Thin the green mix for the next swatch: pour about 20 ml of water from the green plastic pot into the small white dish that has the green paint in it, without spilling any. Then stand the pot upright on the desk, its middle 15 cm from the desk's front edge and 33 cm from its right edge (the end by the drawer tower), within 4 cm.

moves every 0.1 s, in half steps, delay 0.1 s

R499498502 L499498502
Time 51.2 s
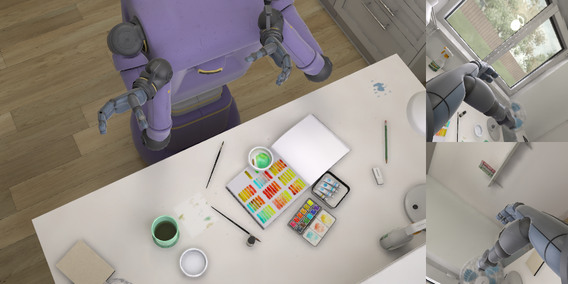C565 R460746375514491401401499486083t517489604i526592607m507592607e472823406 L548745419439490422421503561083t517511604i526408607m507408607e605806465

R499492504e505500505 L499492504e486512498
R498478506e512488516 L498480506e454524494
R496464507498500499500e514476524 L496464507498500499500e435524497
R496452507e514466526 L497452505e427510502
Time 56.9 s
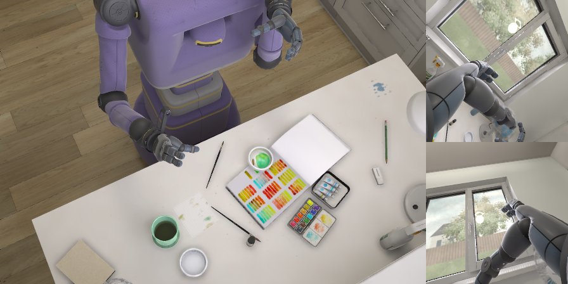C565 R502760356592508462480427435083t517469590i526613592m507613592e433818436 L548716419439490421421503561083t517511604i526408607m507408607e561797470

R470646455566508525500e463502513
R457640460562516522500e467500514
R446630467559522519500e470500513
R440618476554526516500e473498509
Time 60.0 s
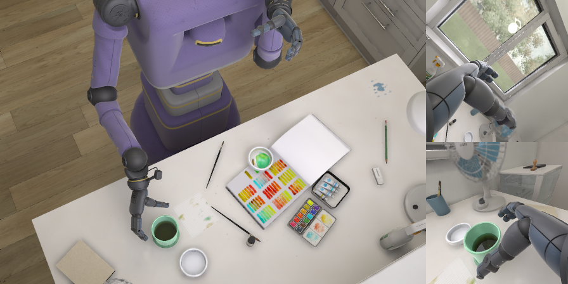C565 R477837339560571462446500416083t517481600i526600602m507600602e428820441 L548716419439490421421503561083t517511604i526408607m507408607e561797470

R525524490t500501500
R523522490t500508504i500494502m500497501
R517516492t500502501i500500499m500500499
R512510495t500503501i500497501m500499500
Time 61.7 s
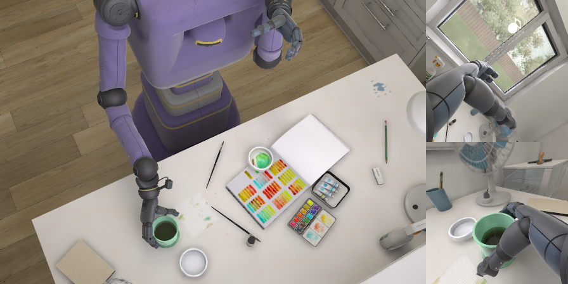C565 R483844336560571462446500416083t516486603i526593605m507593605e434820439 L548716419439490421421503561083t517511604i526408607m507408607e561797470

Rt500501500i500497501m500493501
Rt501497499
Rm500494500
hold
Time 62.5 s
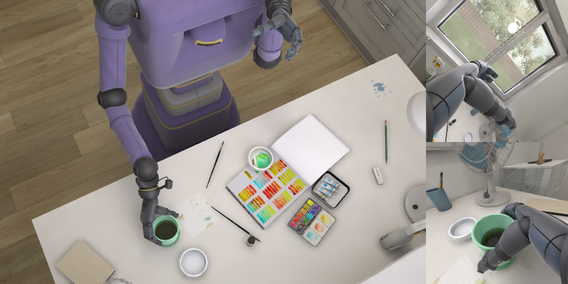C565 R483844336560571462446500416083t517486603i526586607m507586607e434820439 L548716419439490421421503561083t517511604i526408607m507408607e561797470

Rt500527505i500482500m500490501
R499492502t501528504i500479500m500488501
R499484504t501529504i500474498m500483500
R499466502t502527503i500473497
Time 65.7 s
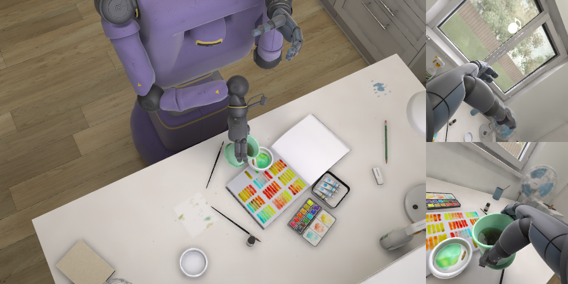C565 R544826399522594474479478405076t517493605i526585607m507585607e467814437 L548716420439490421421503561083t517511604i526408607m507408607e561797470

hold
hold
hold
hold
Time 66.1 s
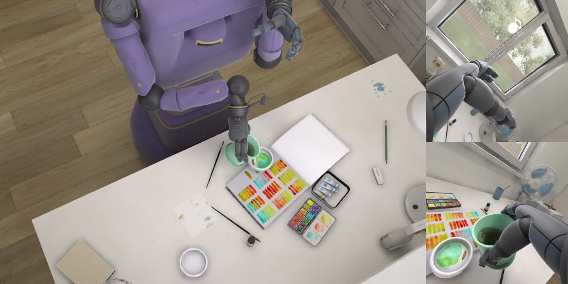C565 R544826400522594474479479404076t517493605i526585607m507585607e467814437 L548716420439490421421503561083t517511604i526408607m507408607e561797470

hold
hold
hold
Rt500524503
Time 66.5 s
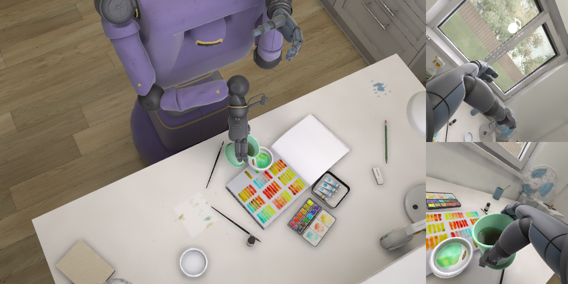C565 R544826400522594474479479404076t517493605i526585607m507585607e467814437 L548716420439490421421503561083t517511604i526408607m507408607e561797470

hold
hold
hold
hold
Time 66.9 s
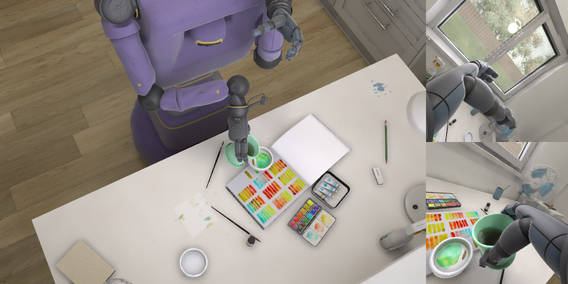C565 R544826400522594474479479404076t516493605i526585607m507585607e467815437 L548716420439490421421503561083t517511604i526408607m507408607e561797470

hold
hold
hold
hold
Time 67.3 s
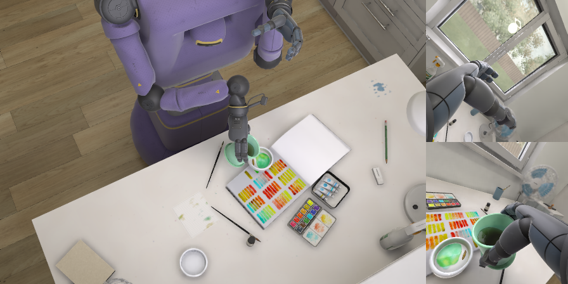C565 R544826399522594474479479404076t516493605i526585607m507585607e467815437 L548716420439490421421503561083t517511604i526408607m507408607e561797470

hold
hold
hold
hold
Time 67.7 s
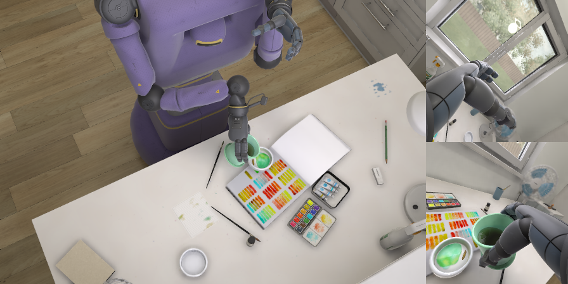C565 R544826399522594474479479404076t516493605i526585607m507585607e467814437 L548716420439490421421503561083t517511604i526408607m507408607e561797470

hold
hold
Rt501523503i500473498m500481500
hold
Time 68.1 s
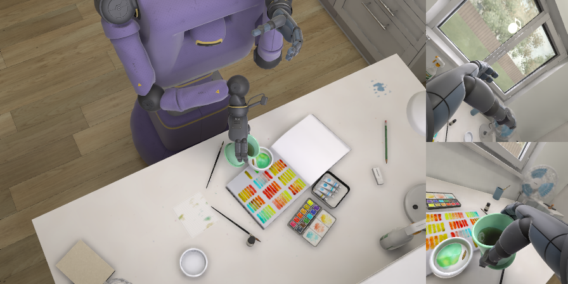C565 R544826400522594474479479404076t516493605i526585607m507585607e467814437 L548716420439490421421503561083t517511604i526408607m507408607e561797470

R498506501497500505500
R495530503494498517500
R499548504493496527500
R511550505494498531500e527490499
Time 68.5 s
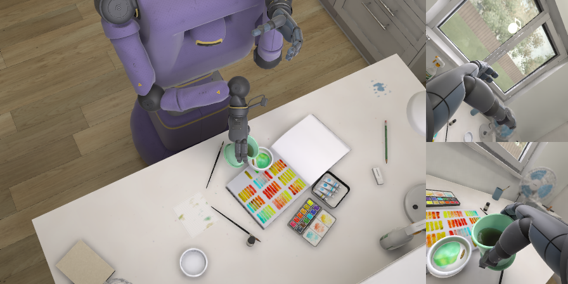C565 R543831400515595472482474405076t516492605i526584607m507584607e468815437 L548716420439490421421503561083t517511604i526408607m507408607e561797470

R519540505493498533500e542476490
R517522505495500534500e545466485
R510508503495500534500e543462484
R503502503495500534500e541464486
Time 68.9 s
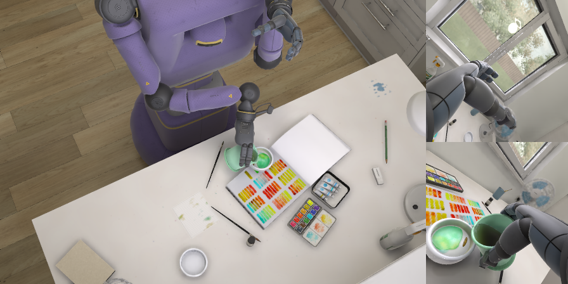C565 R546839400491594467491467406076t516492605i526584607m507584607e477808435 L548716419439490421421503561083t517511604i526408607m507408607e561797470

R499498502497500528500e532468488
R499496502498500514500
R503492503499500496500e504488486
R509486504504500478500e490486475
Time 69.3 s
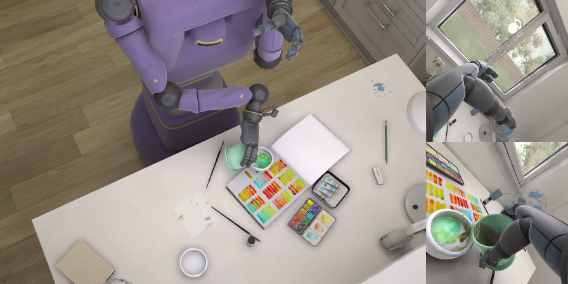C565 R546839400477591465496463407076t516492605i526584607m507584607e480804432 L548716420439490421421503561083t517511604i526408607m507408607e561797470

R508482502505500466500e477490471
R498486501506500460500e460506479
R485488500506500460500e448518484
R474480497506500462500e436520483
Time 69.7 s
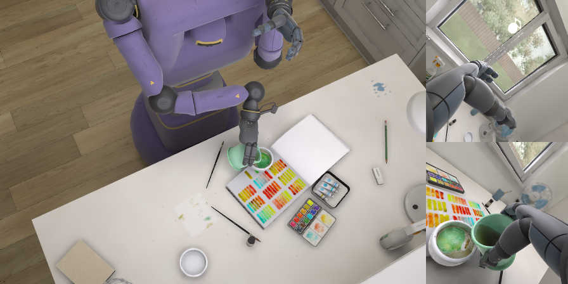C565 R547837400500595469488469406076t516492605i526584607m507584607e472805428 L548716420439490421421503561083t517511604i526408607m507408607e561797470

R468474496504500462500
R472474497505500464500
R480478499505500466500
R484482500505500466500
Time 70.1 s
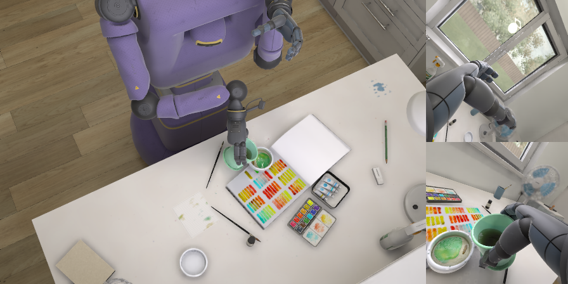C565 R542832399527593473480478405076t516492605i526584607m507584607e459809426 L548716419439490421421503561083t517511604i526408607m507408607e561797470

R484486500505500466500
R486490498503500466500e452510502
R488494499503500466500
R488498499505498466500
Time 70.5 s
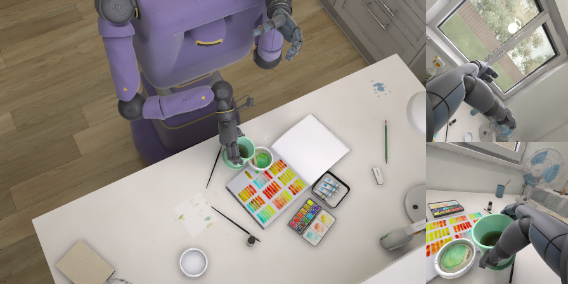C565 R540830399550583476475487404076t516492605i526584607m507584607e449812427 L548716419439490421421503561083t517511604i526408607m507408607e561797470

R488502499504498468500
R487502501503500474500
R491500502503500480500
R496500501
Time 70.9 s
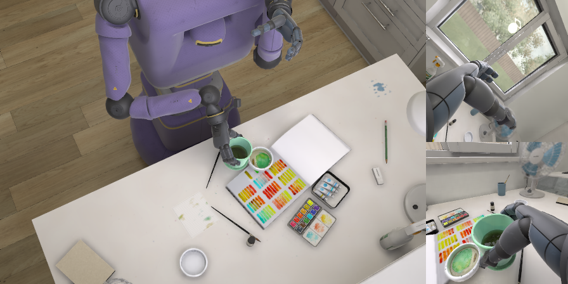C565 R538830399567572479474496404076t516492605i526584607m507584607e440814430 L548716419439490421421503561083t517511604i526408607m507408607e561797470

hold
hold
hold
hold
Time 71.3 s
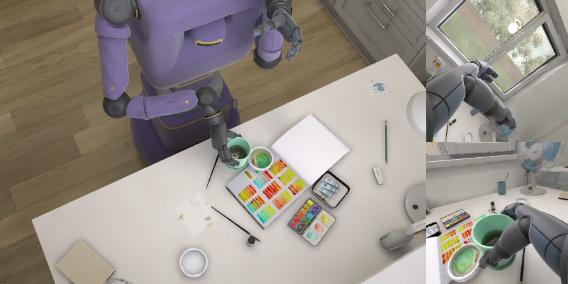C565 R538831399568570480474497403076t516492605i526584607m507584607e440815430 L548716419439490421421503561083t517511604i526408607m507408607e561797470

hold
hold
R492496498498502499500
R484496492
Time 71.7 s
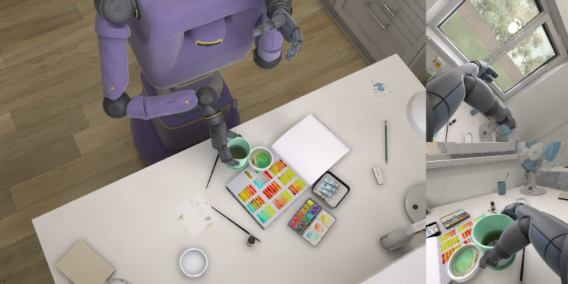C565 R537831399568570480474497403076t516492605i526584607m507584607e439815430 L548716419439490421421503561083t517511604i526408607m507408607e561797470

R468496481500504500500e474490489
R454496471500506500500e460486487
R436496461500508500500e447484490
R421496453501510498500e436482494
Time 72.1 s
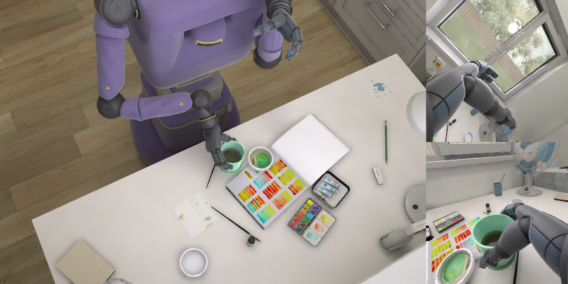C565 R529831393568570477470497405076t516492605i526584607m507584607e431812428 L548716419439490421421503561083t517511604i526408607m507408607e561797470

R415496447499512498500e429476494
R413496446498512499500e431472494
R411494444500514500500e433468497
R411494444500514500500e436466500
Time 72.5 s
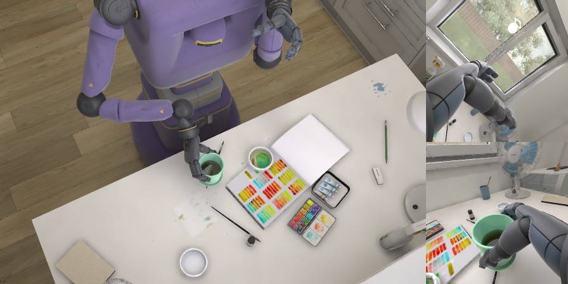C565 R511831381566569471462497408076t516492605i526584607m507584607e415806427 L548716419439490421421503561083t517511604i526408607m507408607e561797470

R411494446498512499500e437464502
R411496446498512499500e441464503
R411496444500512500500e448462503
R413496444500512500500e451462504
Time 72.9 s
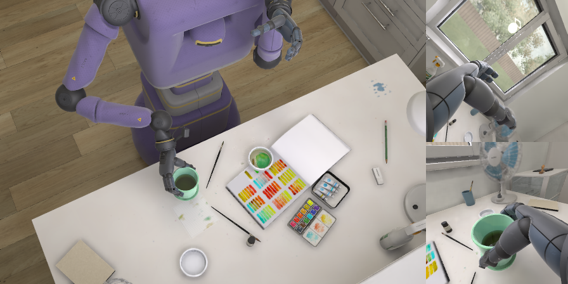C565 R491831368563569465454497412076t516492605i526584607m507584607e402798428 L548716419439490421421503561083t517511604i526408607m507408607e561797470

R413494444498512499500e458462503
R413496446498512499500e462464504
R423504453500512500500e472472505
R437516463500510500500
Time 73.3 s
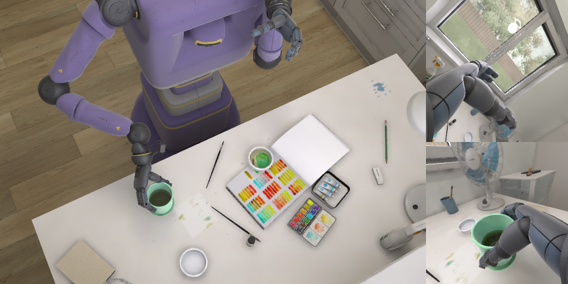C565 R472831355560569459446497416076t516492605i526584607m507584607e393790429 L548716419439490421421503561083t517511604i526408607m507408607e561797470

R464534478
R486548492t502524504
R498542499
R501530502
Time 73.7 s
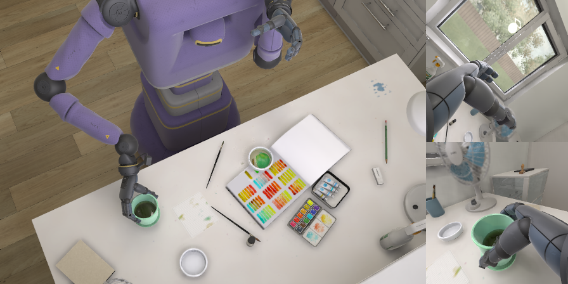C565 R465840351559569457443497418078t516491605i526584607m507584607e394793431 L548716419439490421421503561083t517511604i526408607m507408607e561797471

R501518502
R501512504
hold
R499498502
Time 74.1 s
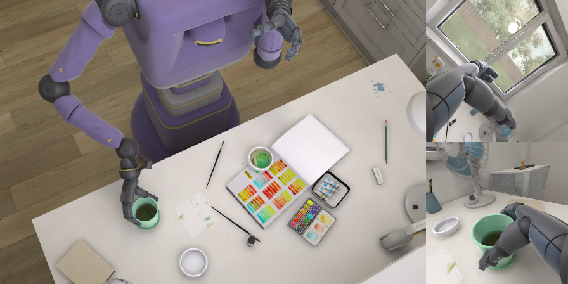C565 R466844351559569457443497418079t516490605i526584607m507584607e395795431 L548716419439490421421503561083t517511604i526408607m507408607e561797470

hold
hold
Rt502519504i500480499m499487500
Rt500506502i500493501m500496501
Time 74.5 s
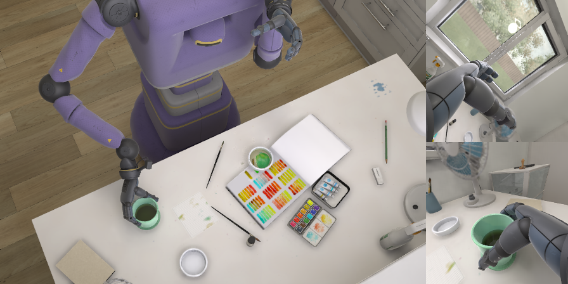C565 R466844351559569457443497418079t517490605i526584607m507584607e395795431 L548716419439490421421503561083t517511604i526408607m507408607e561797470

Rt500499499i500501500m500501500
Rt500497498i500503500m500503500
Rt500496498i500504500m500504500
Rt503490494i500513495m500512495
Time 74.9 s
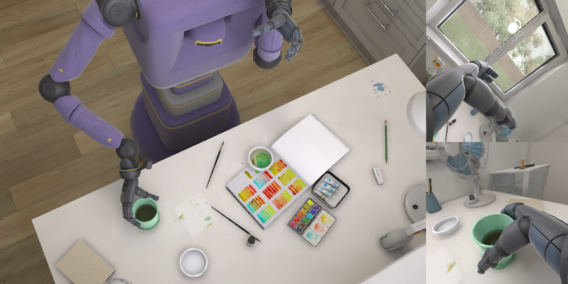C565 R466844351559569457443497418083t517485602i526589607m507589607e395795431 L548716419439490421421503561083t517511604i526408607m507408607e561797471

Rt499491494i500514493
Ri500512493m500507496
R501498502t499500500i500503498
Rt500503503i500499500
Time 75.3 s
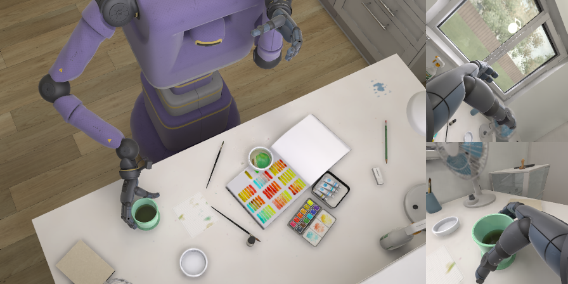C565 R465844351559569457443497418083t516476596i526601601m507601601e395795431 L548716419439490421421503561083t517511604i526408607m507408607e561797471

hold
Rt500502501
R499496504t500502500
R494490507
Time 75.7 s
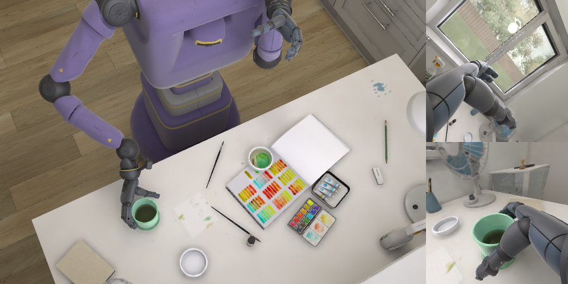C565 R466844351559569457443497418083t517480600i526600602m507600602e395795431 L548716419439490421421503561083t517511604i526408607m507408607e561797471

R489480512
R478468521
R468454529e457450505
R458438535
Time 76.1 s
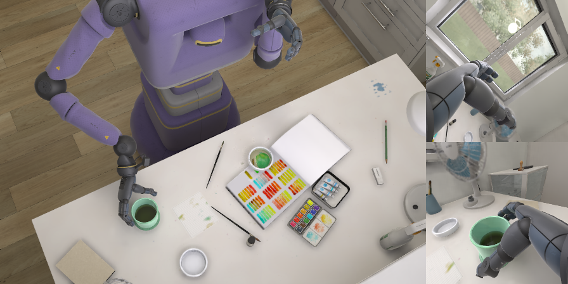C565 R462840354559569457443497418083t517481600i526600602m507600602e389789433 L548716419439490421421503561083t517511604i526408607m507408607e561797470

R453428537
R457432536
R467444531
R478460521
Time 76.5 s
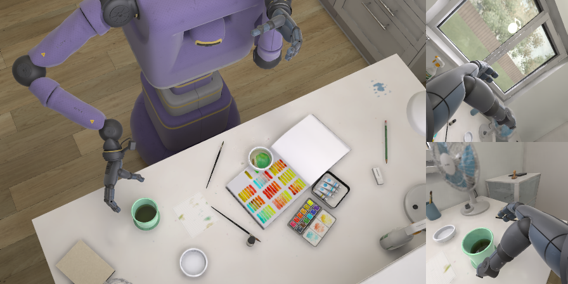C565 R452826361559569457443497418083t517481600i526600602m507600602e379771435 L548716419439490421421503561083t517511604i526408607m507408607e561797470

R486474513
R494486507
hold
hold
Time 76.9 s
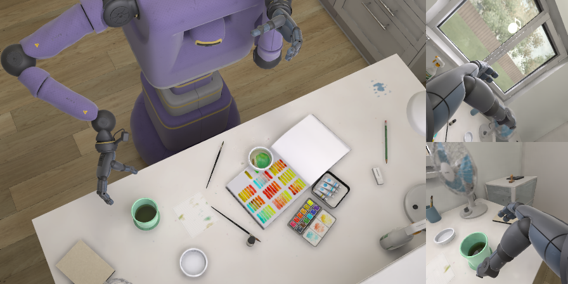C565 R449822363558569457443497418083t517481600i526600602m507600602e377766436 L548716419439490421421503561083t517511604i526408607m507408607e561797470

hold
hold
hold
hold
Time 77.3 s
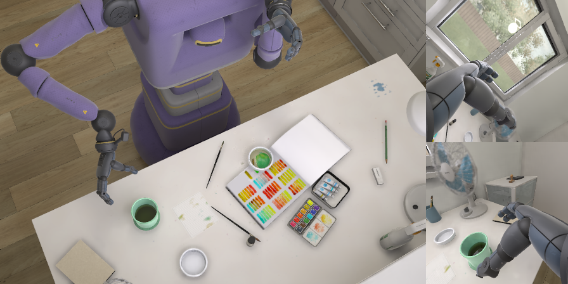C565 R450822363559569457443497418083t517481600i526600602m507600602e377766436 L548716419439490421421503561083t517511604i526408607m507408607e561797470

hold
hold
hold
hold
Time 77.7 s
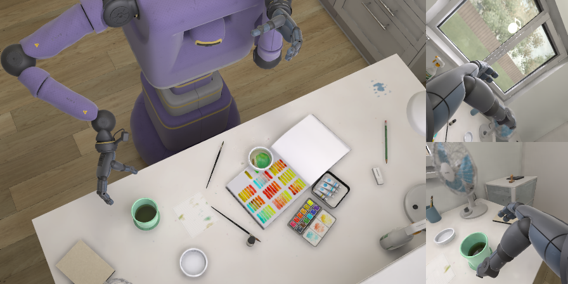C565 R450822363559569457443497418083t517481600i526600602m507600602e377766436 L548716419439490421421503561083t517511604i526408607m507408607e561797470

hold
hold
hold
hold
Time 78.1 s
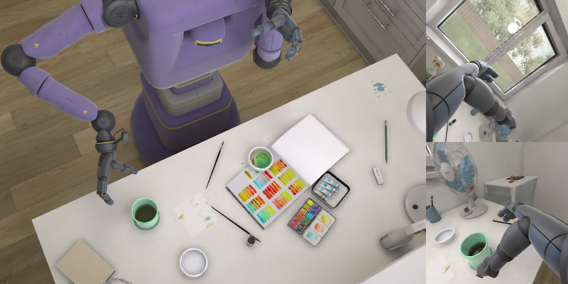C565 R450822363559569457443497418083t517481600i526600602m507600602e377766436 L548716419439490421421503561083t517511604i526408607m507408607e561797470

hold
hold
hold
hold
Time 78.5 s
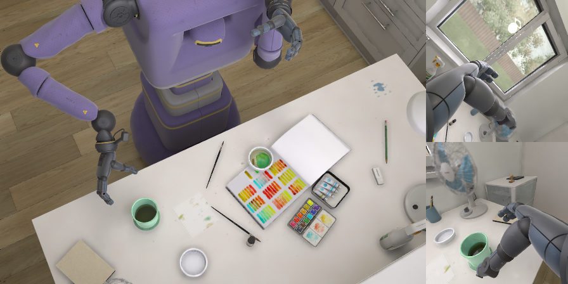C565 R450822363559569457443497418083t517481600i526600602m507600602e377766436 L548716419439490421421503561083t517511604i526408607m507408607e561797470

done
